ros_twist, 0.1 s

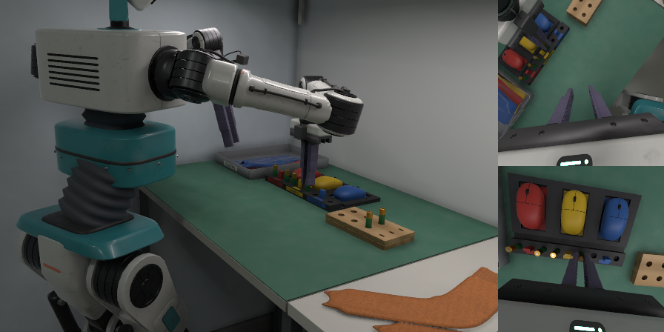R 462 -303 52, 0 -1 -100, -43 -90 1, 13. L 286 -164 177, 8 -25 -97, -94 -34 1, 39. Base. Camera -759 -920 474, 80 53 -27, 56 -83 2

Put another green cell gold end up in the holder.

right_twist: {linear: {x: -0.001, y: 0.001, z: -0.003}, angular: {x: 0.00, y: 0.00, z: 0.00}}
right_gripper: {position: 0.028}
left_twist: {linear: {x: 0.000, y: 0.000, z: 0.000}, angular: {x: 0.00, y: 0.00, z: 0.00}}
left_gripper: {position: 0.039}
cmd_vel: {linear: {x: 0.000, y: 0.000}, angular: {z: 0.00}}
